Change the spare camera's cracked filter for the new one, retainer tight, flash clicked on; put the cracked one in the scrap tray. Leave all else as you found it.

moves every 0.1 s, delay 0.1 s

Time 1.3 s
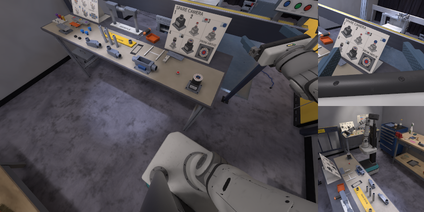C563 R591554350495508600597475507110e538512226 E534562

hold
B500500502
B500500507
B500500515
B500500525
R499500500 B500500535
R499500500 B500500544
B501500554
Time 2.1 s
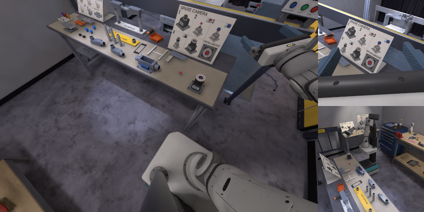C562 R590554350495508600597475507110e538512226 E534562

B501500563
B501500572
R499500501 B500500579
B500500587
B500500595
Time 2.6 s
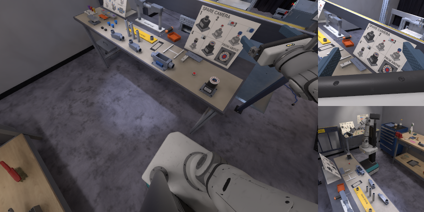C563 R590554350495508600597475507110e538512226 E534562

B501500603
R499500501 B501499608
B500498612
R499500499500499500500 B501499617
B500498621
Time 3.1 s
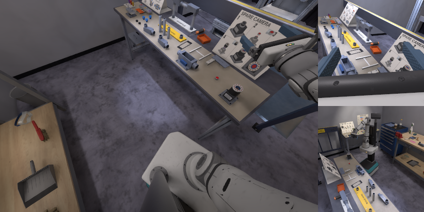C562 R590553350495508600596475507110e538512226 E534562

R501499498 B500498625
B504502626
R498503507 B502498622
B499494617
B501499613
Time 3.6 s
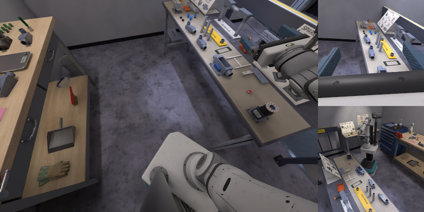C562 R590554350494508600597475508110e538512227 E534562

B499498612
B496494607
R501496492 B500500597
R498504509 B501499594
B500496588
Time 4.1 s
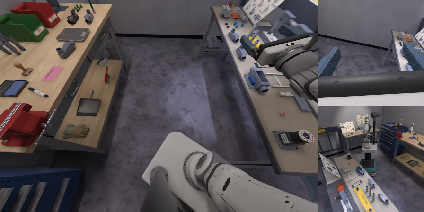C563 R590554350494509599596475508110e540511224 E534562

R502497493 B503499586
B502498585
B501495579
B503498573
B503497567
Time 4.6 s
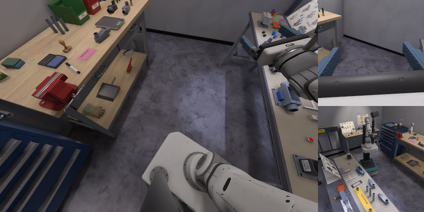C562 R590553350494507600596475508110e538512228 E534562

R502500499500501500500 B501495557
B502496549
B501496542
B501495535
R501499498 B501496524
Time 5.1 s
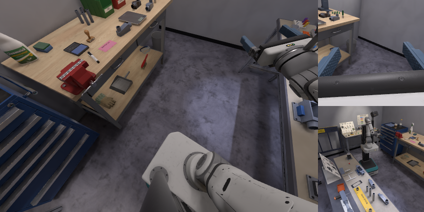C562 R590554350495508600597475507110e538512226 E534562

B502495516
R501500500 B506495510
B512495509
B518495509
B524496510
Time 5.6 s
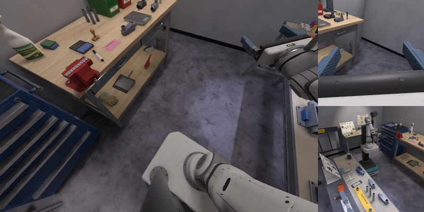C563 R591554350495508600596475507110e539512227 E534562

R501500500 B529496511
B535496512
B540497513
B544497515
B549498516
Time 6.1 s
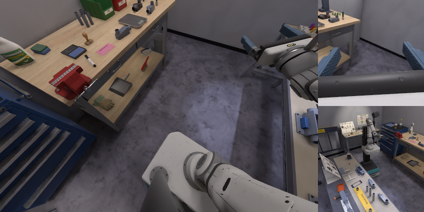C563 R591554350495508600596475507110e539512228 E534562

B552499517
B555499518
B557500519
R500500501 B558501520
B558502520
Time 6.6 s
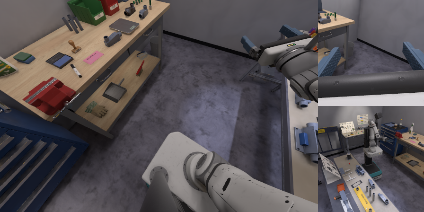C563 R591554350495508600596475507110e540512229 E534562

B558502519
B557503517
B556503516
B553504513
B550504511
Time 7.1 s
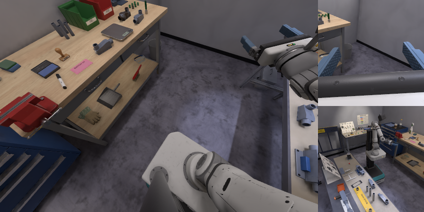C563 R591554350495508600596475507110e540512228 E534562

B546504507
B541504505
B537504502
B532504498
B525504495
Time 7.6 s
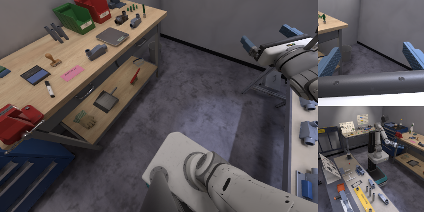C563 R591554350495508600596475507110e539512227 E534562

B519504494
R499499498 B514504493
hold
B502504491
B500504488
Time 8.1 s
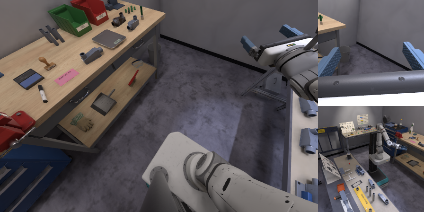C563 R591554350495508600597475507110e538512226 E534562

B500504481
B500504473
B501504464
R501500500 B501504454
B501504445
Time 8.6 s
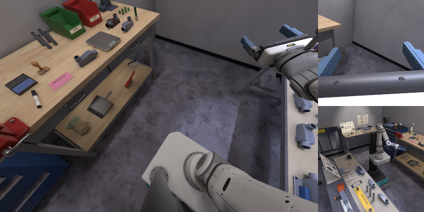C562 R591554350495508600596475507110e538512227 E534562

B502504435
R501500499 B502504426
B502504418
B502504410
B503503403
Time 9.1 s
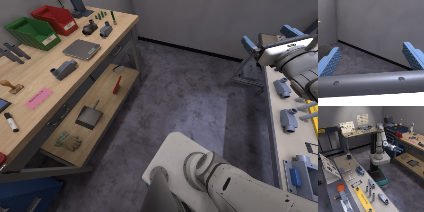C562 R591554350495508600596475507110e538512227 E534562

R501500500500501500500 B503504396
B503504390
B503504385
R503500500 B502504382
R500500500 B501505378
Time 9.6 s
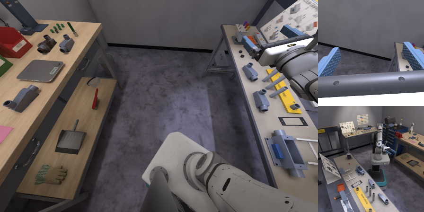C563 R591554349496508600597475506110e537512226 E534562

B503503376
B505503377
B503506380
B504504379
B504503382
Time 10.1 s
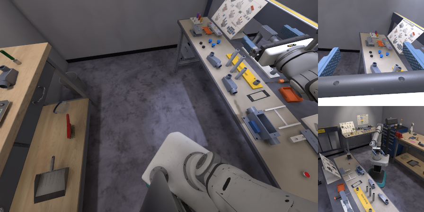C562 R592553349496508600596474506110e540511227 E535562

B501507386
B503504393
B505500401
B501505407
B502503417
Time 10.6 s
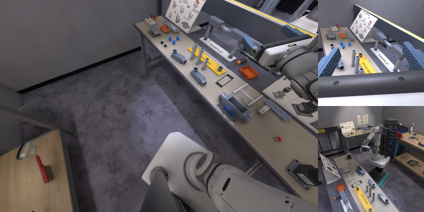C563 R591554350496508600597475506110e536512226 E534562

R502500500 B504499423
B503502425
B504501430
B506499435
B503502441
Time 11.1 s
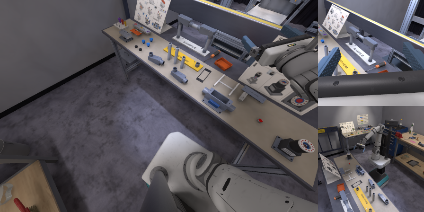C563 R591554350496508600597475506110e537512227 E534562

R494498499 B503501448
B503500456
R501501501 B502501465
R497500501500499500500 B502501475
hold
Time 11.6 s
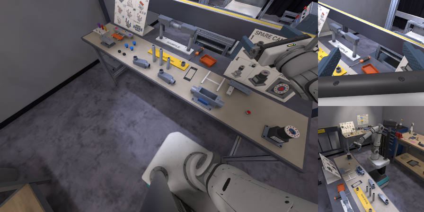C563 R591554350496508600596475506110e539512226 E534562

R500500501
R498499500
hold
hold
hold
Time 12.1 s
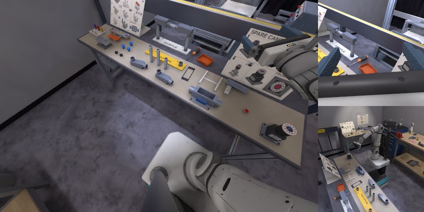C562 R591553350495508600597475507110e538512226 E534562

hold
B500500500
E488496
E463488
E429477
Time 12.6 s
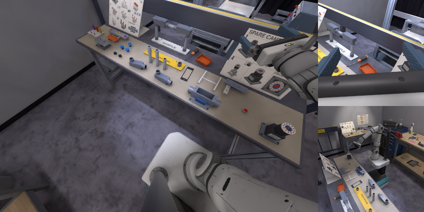C562 R585554354490508599596475512110e538512228 E532561

E399468
E380462
E379461
E395466
E426476
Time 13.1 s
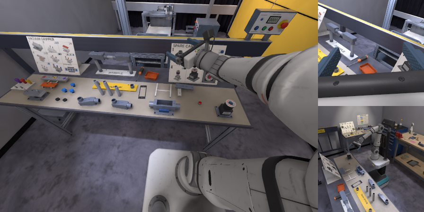C551 R504557378437508577574475563110e535515247 E498551

hold
hold
hold
hold
hold
hold
